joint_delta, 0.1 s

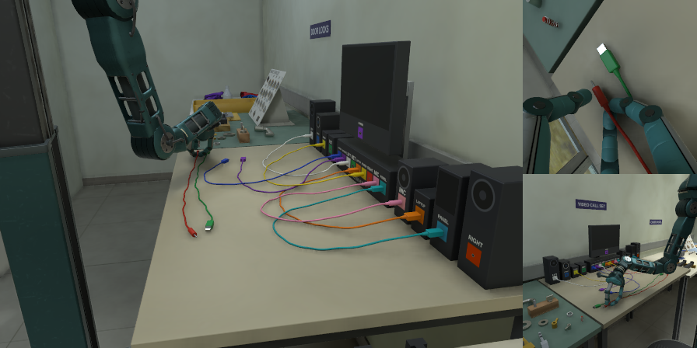R joints -42 10 94 57 -59 121, 339 417 869, -2 51 -86, 2 -86 -51, 18, tips 0 -35 152, 7 4 153, -8 5 152. Torso joints 695. Base. Camera 42 -922 1210, 36 88 -30, 92 -38 -3

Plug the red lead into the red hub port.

R528472475635535378499t500500500i499499499m501499500
